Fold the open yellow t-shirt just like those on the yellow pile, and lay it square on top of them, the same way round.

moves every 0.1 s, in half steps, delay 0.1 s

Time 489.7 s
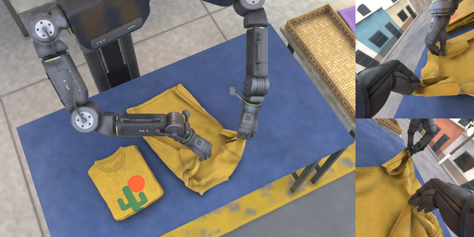C565 R515859387505600499590495457000t512544603i519540605m501545607r489539602l477540592e417808401 L548846397497599488527513596000t513465604i518457606m503462606r490462602l477460591e554776492

R524518504499510499500 L503500506500498500500
R518512502500508500500 L501500504
hold
hold
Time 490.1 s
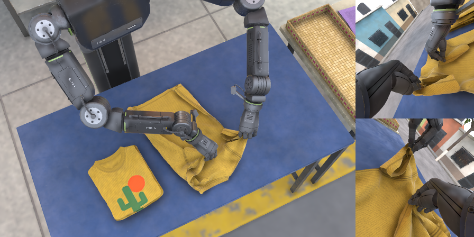C565 R520863388505600498587495451000t512544603i519540605m501545607r489539602l477540592e423808405 L550846398497599488526512596000t513465604i518457606m503462606r490462602l477460591e554776493

R499498501499502499500
R497498500
hold
hold
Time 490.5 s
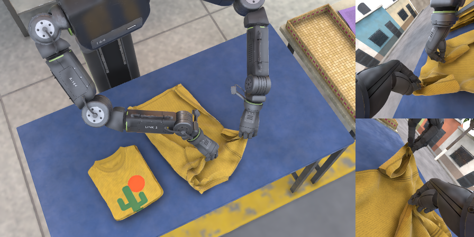C565 R521864388505600498586495450000t512544603i519540605m501545607r489539602l477540592e424808406 L550846398497599488526512596000t513465604i518457606m503462606r490462602l477460591e554776493

R501500501
R506502503500502500500
R513504504500506500500e524490507
R516506504500508500500e531486509
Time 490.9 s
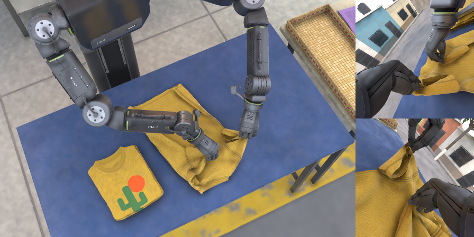C565 R522864388505600498586495449000t512544603i519540605m501545607r489539602l477540592e425808406 L550846398497599488526512596000t513465604i518456606m503462606r490462602l477460591e554776493

R518508504500510500500e534482512
R520506503500510500500e537484514
R517506503500508500500e532484513
R513504504500506500500e527486510
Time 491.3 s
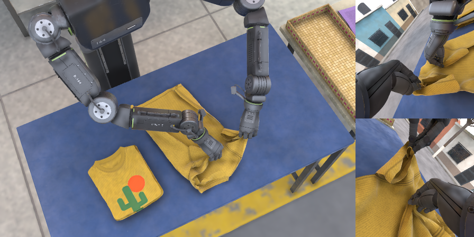C565 R525865388504600498583495445000t512544603i519540605m501545607r489539602l477540592e429806408 L550846398497599488526512596000t513465604i518456606m503462606r490462602l477460591e554776493

R506502503
hold
hold
hold
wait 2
